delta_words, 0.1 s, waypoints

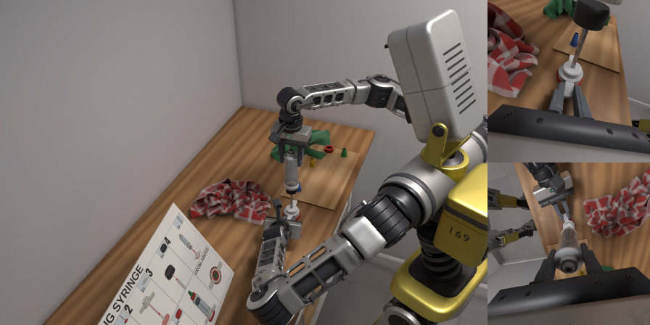R 86 795 1003, 0 100 0, -91 1 41, 45. L 72 1011 958, 24 53 81, 96 0 -29, 17. Base. Camera 1036, -5 62 78, 100 8 0

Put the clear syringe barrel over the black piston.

R left 1 down 26 away 1 tipaway 1 close 7 L right 0 tipaway 0 close 17 B500500500
